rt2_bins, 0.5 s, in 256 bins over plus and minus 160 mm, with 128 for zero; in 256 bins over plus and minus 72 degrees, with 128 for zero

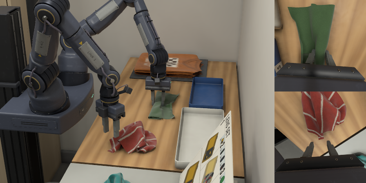R 339 -253 83, 0 0 -100, 83 -56 1, 45. L 460 155 14, 0 0 -100, -100 0 0, 33. Base. Camera 702 -1640 893, -17 90 -41, 98 18 -1

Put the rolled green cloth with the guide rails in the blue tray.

0 128 128 128 128 128 128 151 141 137 177 128 127 128 201 128 128 128
